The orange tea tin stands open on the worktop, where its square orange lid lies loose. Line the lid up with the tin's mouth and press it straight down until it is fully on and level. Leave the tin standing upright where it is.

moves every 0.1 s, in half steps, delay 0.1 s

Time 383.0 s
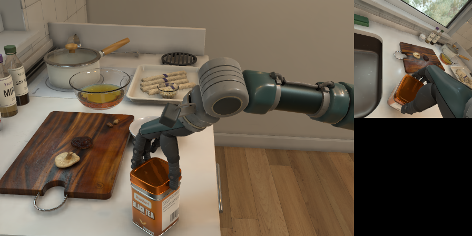C529 R495602391493599491423501563076t515503626i521595627m504594626r488593622l472594607e598570395

R501506498t500514501i500494501m500494500r500498500
R501514498t500499500i500499500m500499500r500499500e506512498
R503512497i500501500m500501500r500501500l500501500e506508498
Rt500499500i500502500m500502500r500502500l500502499e504502499
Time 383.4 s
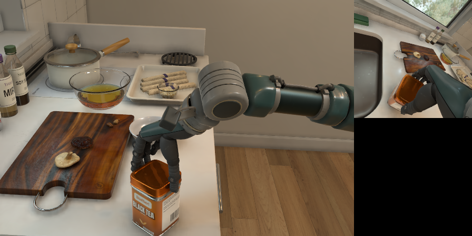C529 R495603391493599491423500563080t515500626i521596627m504595626r488593622l472594607e598571394

Rt500499500m500502500r500503500l500503499
Rt500498500i500501500m500503500r500503500l500504498
R501500498t500493499i500505499m500510500r500508500l500507496
Rt500492498i500508498l499508496
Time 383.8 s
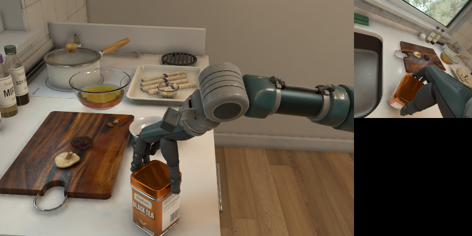C529 R495604391493599491423501563087t515497626i521599627m504600626r488598622l473598605e598571394

Rt500492498r500507500l500505497
Rt500494499r500505500l500503498
Ri500502499
hold
Rt500499500
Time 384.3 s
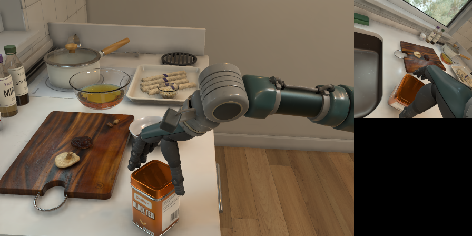C529 R495604391493599491423501563096t515489623i521605624m504606626r487607622l472604602e598571394

R501494498502500499500t500503501i500496501m500496500r500496500l500497502
R501480496507500496500t500504501m500495500r500495500
R499468496511500493500t500504501
R498466499512500491500t500505501i500496501m500499500r500498500l500498501
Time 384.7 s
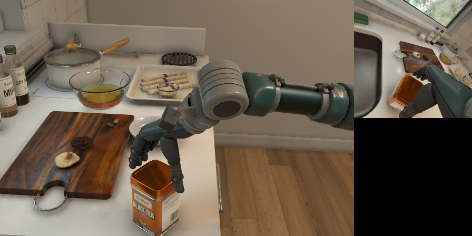C529 R495601391496600495423500564094t515492624i521601625m504602626r487602622l472602604e596569395

R498474501510500491500t500501500i500499500m500499500l500498501
R500486500507500494500l500499501
hold
hold
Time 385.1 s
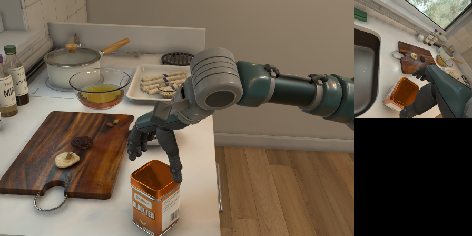C529 R495597391500600500423500564092t515493624i521600625m504601626r488601622l472600604e593567395

Rt500502500i500497500m500499500
R501502498t500507500i500492500m500493500r500494500l500496502
R501504498t500512500i500487500m500488500r500489500l500491504
Rt500511500i500488500m500488500r500489500l500490504
R504502499t500511500i500487500m500488500r500489500l500489503
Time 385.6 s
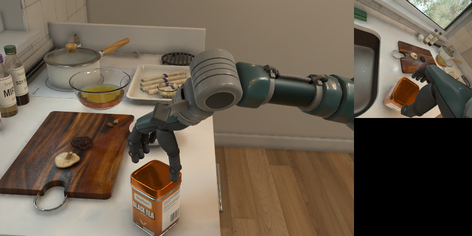C529 R495598391500600500423500563069t515505625i521587625m504590626r488591622l472592608e593567395

Rt500512500i500489500m500488500r500489500l500489501
R501502498i500495500m500494500r500489500l500495500
Rt500503500i500497500m500495500r500495500l500497500
R501502498t500502500m500497500r500496500l500497500
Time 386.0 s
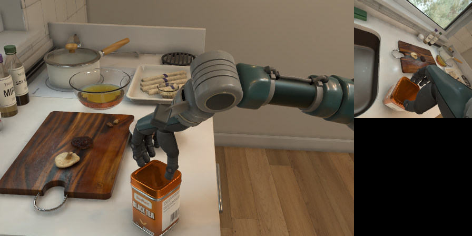C529 R495599391500600500423500563048t515515625i521578625m504580626r488579622l472582609e593567395

Rt500505499i500495499m500497499
R503502497t500501500i500499500m500499500l500499500
R501502498t500505500i500497500m500498500l500499500
R501508498t500499500i500502500m499500500
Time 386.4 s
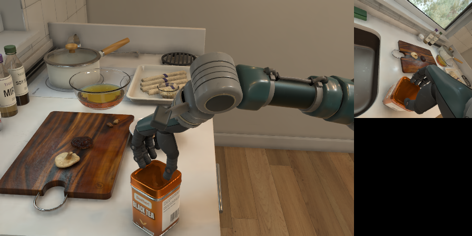C529 R495599391500600500423500563043t515518624i521575625m504577625r488577622l472580609e593567395

R501512498i500502500
R501520498m500501500
R502528499499500498500t500497500
R502534499t500497501
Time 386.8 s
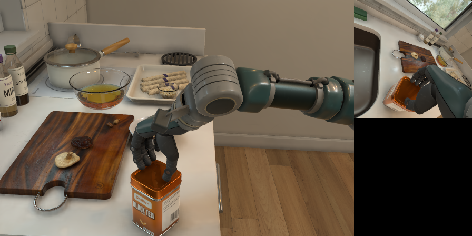C529 R495600391499600500423500563042t515519624i521576625m504576625r488577622l472579609e593567395

R502538499499500496500
R502540499
Rt500496501
Rt500495502i499501501
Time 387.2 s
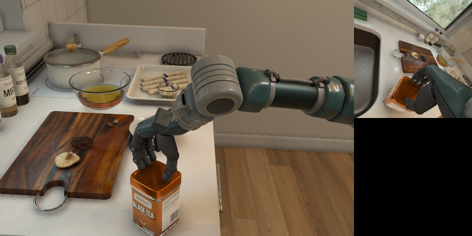C529 R495600391499600499423500563042t515519624i521576625m504576624r488577622l472579609e593567395

Rm501501502
R503534497t501491502i499505501m501505502r500503500l500504500
R507496496t501484500i500513500m501512501r500509500l500509500
R512450491t501475499i500521499m501520500r500514500l501511499
R519408485502500501500t501474498i500525498m500524500r500516500l501511497
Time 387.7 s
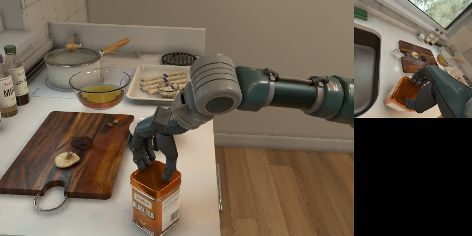C529 R495599391502600499423502563059t515509625i521584626m505583626r488583622l472586610e593567395

R531386469t500484499i500516499m499517499r500517499l500512495e487498499
R549398456t500491499i500507500m499512500r500515499l500512495
R557420450502500501500m500505500r500510499
R543454466i500502500m500502500r500505500l500504498
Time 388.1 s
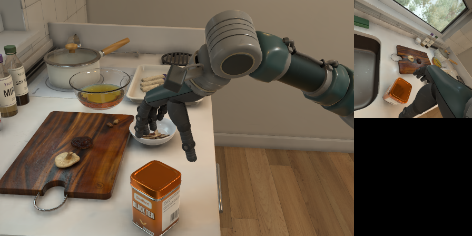C529 R502579385500600500423500563096t515488623i521604625m504606626r487604622l472601604e591567396

R521482484l499503499
Rt500501500
hold
hold
